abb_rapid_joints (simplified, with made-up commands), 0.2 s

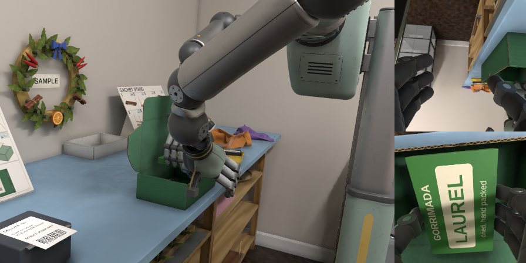R joints 94 -9 -114 91 -66 3 99, 412 107 108, 0 0 -100, -1 100 0, 80, tips 0 -52 145, 23 46 146, 0 46 146, -23 46 147. L joints 86 104 -125 126 -44 26 -74, 240 294 125, 0 -74 -67, 100 0 0, 65, tips 0 43 145, 23 -40 147, 0 -40 147, -23 -41 147. Torso joints 829. Base. Camera -25 1058 391, 38 -91 -18, -91 -40 8
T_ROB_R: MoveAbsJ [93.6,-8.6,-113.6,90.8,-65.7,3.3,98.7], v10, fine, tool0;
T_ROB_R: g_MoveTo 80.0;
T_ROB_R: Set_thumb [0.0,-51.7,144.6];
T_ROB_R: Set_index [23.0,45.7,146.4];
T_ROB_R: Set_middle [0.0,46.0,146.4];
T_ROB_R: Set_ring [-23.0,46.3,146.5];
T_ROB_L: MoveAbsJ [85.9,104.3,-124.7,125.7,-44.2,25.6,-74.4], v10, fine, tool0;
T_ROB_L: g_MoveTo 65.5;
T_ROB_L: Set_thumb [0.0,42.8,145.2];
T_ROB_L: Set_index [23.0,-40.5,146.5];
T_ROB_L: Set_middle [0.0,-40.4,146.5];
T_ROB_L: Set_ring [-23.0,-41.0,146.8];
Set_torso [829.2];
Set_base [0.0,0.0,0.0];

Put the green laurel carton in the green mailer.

T_ROB_R: MoveAbsJ [91.0,-9.3,-115.5,87.4,-64.2,2.3,96.8], v150, fine, tool0;
T_ROB_R: g_MoveTo 65.1;
T_ROB_R: Set_thumb [0.0,-42.8,144.7];
T_ROB_R: Set_index [23.0,40.4,146.4];
T_ROB_R: Set_middle [0.0,41.0,146.4];
T_ROB_R: Set_ring [-23.0,41.2,146.5];
T_ROB_L: MoveAbsJ [85.9,104.4,-124.7,125.8,-44.2,25.6,-74.4], v10, fine, tool0;
T_ROB_L: g_MoveTo 65.2;
T_ROB_L: Set_thumb [0.0,42.4,145.2];
T_ROB_L: Set_ring [-23.0,-40.7,146.8];
Set_base [-0.1,0.1,0.0];
